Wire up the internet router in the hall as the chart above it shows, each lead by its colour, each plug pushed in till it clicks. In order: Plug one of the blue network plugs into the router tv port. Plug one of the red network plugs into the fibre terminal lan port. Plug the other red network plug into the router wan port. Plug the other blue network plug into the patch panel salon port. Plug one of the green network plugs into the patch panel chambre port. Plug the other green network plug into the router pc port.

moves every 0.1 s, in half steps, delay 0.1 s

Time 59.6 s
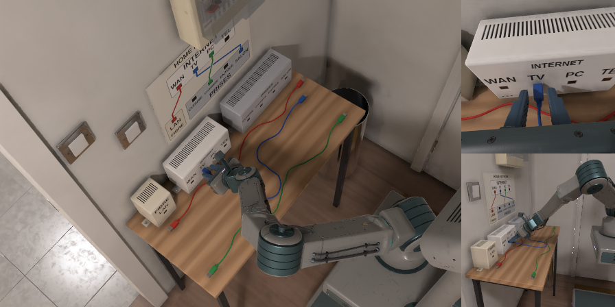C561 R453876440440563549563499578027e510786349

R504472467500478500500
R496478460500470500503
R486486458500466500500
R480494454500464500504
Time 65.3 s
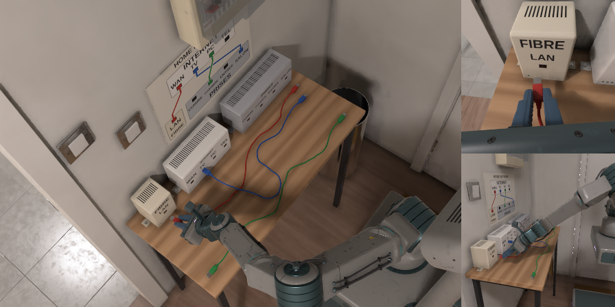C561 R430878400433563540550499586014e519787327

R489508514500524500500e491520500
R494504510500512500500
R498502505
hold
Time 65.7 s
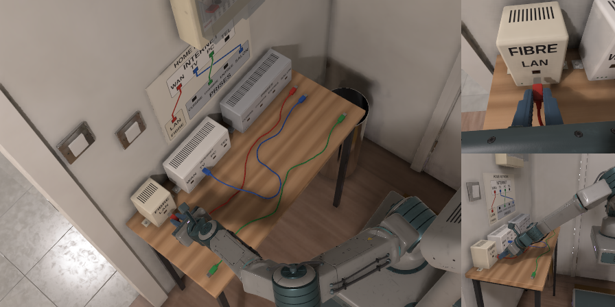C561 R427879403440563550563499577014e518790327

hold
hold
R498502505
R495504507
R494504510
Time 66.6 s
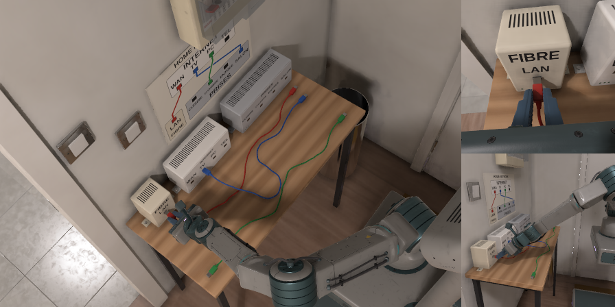C561 R425879404440563550563499578014e516790330

R494502510
R494502510
R492502511
R492502511
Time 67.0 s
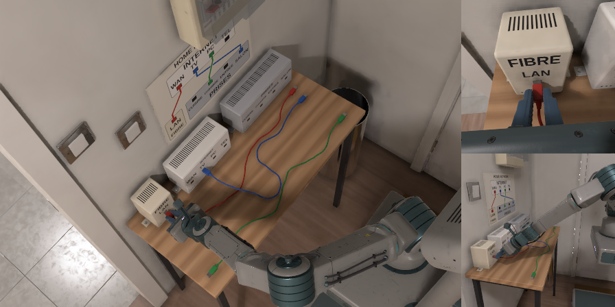C561 R423879406440563549563499578014e515790332

R488502512
R487502515
R486502513
R493502508
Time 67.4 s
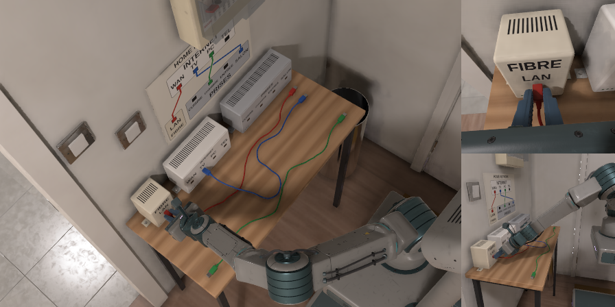C561 R422879406441564549563499577014e514789334

R498502505
R502502504
R504502500
R506502499503500501500
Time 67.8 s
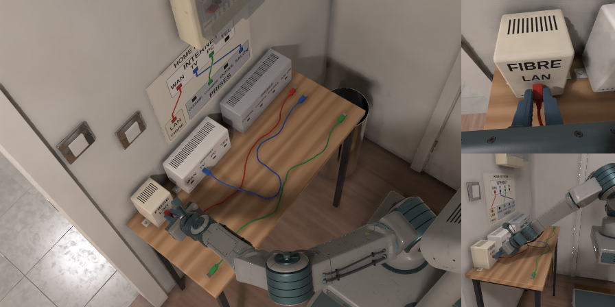C561 R422879406440563549563499578014e514789334

hold
hold
R505502502500500500514
R502502504500500500513
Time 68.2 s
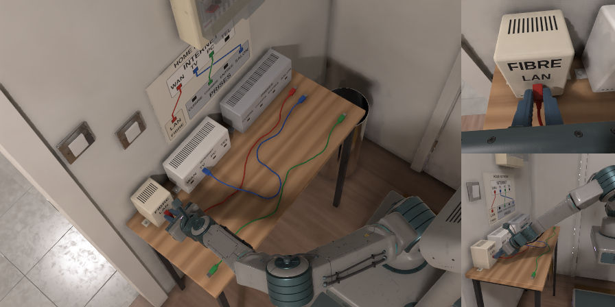C561 R422879406440562550563499578016e514791332

hold
R504500503
R520486499
R536472501500502500500
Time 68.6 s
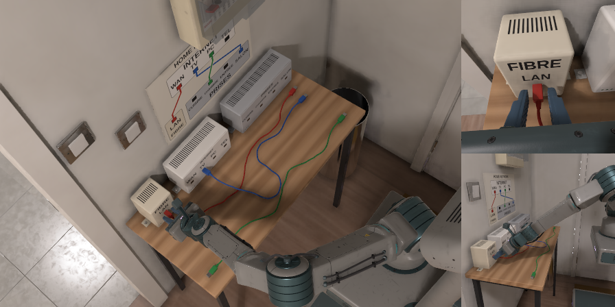C561 R423878406440562550563499578027e514791332

R556466520500504500500
R573470545500508500503e519482484
R578480565498514501500e511490490
R577490574498520501500e503494501
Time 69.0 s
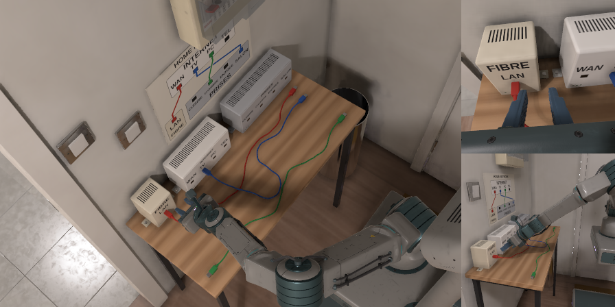C561 R435871412442562552566499575030e519785329

R576496579499524498500e498496505
R574498580499524498503e495504504
R574500580500524500500
R574502580500524500500
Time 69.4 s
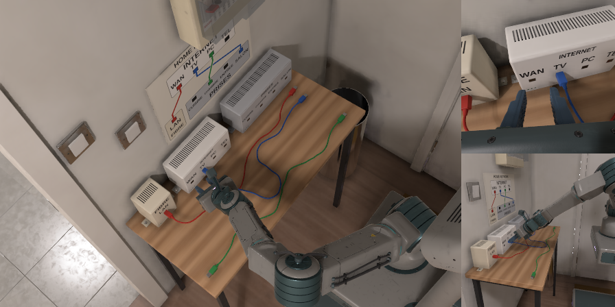C561 R451869428452563561578499563033e519784331

R573502583500522500500
R571504583500522500500
R570506582499524498500
R570506582499524498503
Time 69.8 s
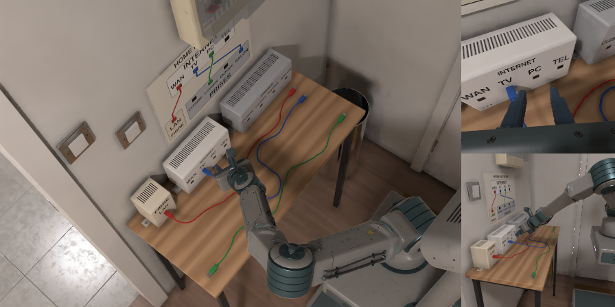C561 R466870446463563568588500548033e515785337

R570506582500524500500
R570506582500522500500
R570506582498522501500
R569508584498524501500
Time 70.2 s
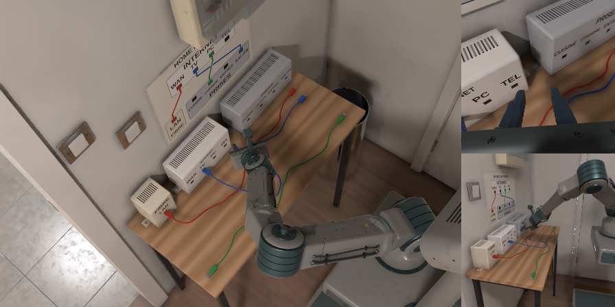C561 R481870463475563573595499533036e510785348

R568508583500524500500
R568508583499522498500
R568508583499522498500
R567508583500524500500
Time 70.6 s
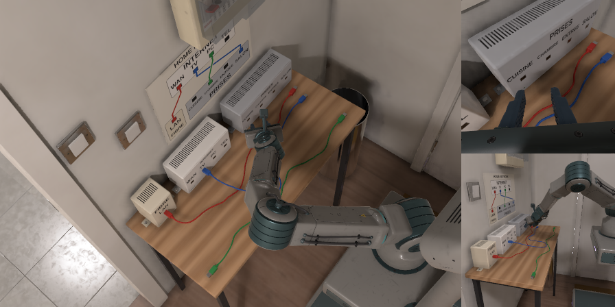C561 R496871481488564576599499516036e507785364

R566510582500524500500
R567510583500522500500
R569510584498522501500
R567512583498522501500
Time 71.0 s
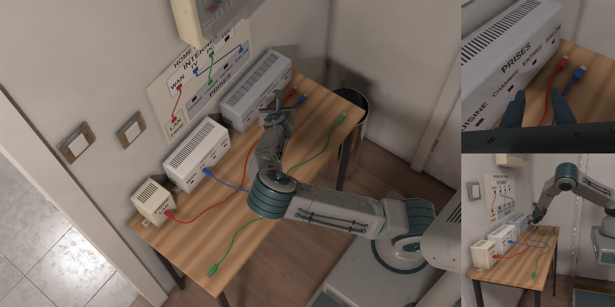C561 R510873498502564577600499498036e506785382

R561514582500524500500
R553518579500522500500
R537520562500520500500
R520520541500516500500
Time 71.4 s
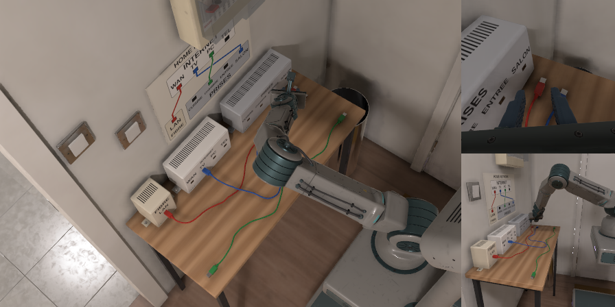C561 R523876515514564575598500482036e511785403

R505514520
hold
hold
hold
hold
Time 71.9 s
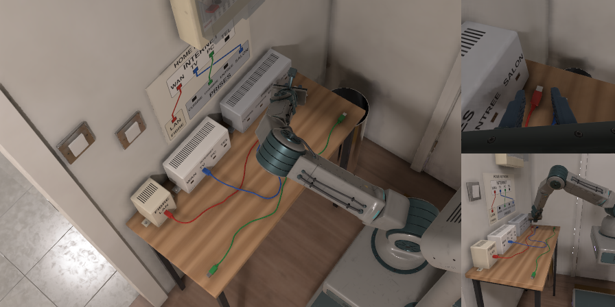C561 R524878519518564575597500476036e513786410

hold
R500504504
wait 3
R498508510
R498516519
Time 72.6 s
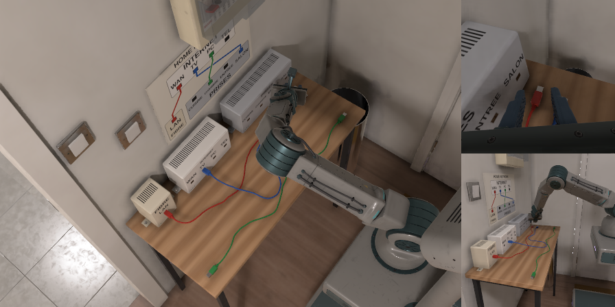C561 R524878519518564575597500477036e513787410

R499530521
R499540516498498501500
R500542509
R501540506500496500500
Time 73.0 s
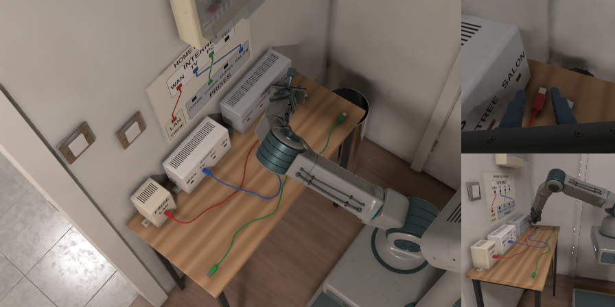C561 R523883522518564574597500477036e512791413

R499530503
R498520501
R501510502
hold
